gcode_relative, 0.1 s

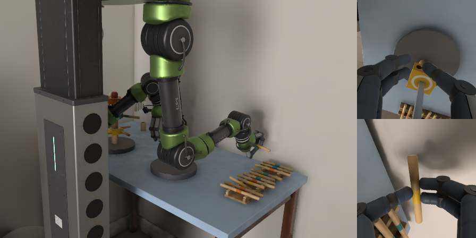R 662 -248 89, 93 -5 -36, 36 -11 93, 7, tips 0 -13 129, 12 12 130, -12 11 130. L 301 24 137, -12 -15 -98, 97 19 -15, 17, tips 0 17 146, 12 -16 147, -12 -16 147. Base. Camera -634 -940 582, 71 65 -26, 69 -73 4

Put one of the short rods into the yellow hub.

T1 G91 G1 X-3.8 Y-8.6 Z5.1 A5.2 B-1.7 C-3.8 S0.0
T2 G91 G1 X0.0 Y0.0 Z0.0 A0.0 B0.0 C0.0 S16.9
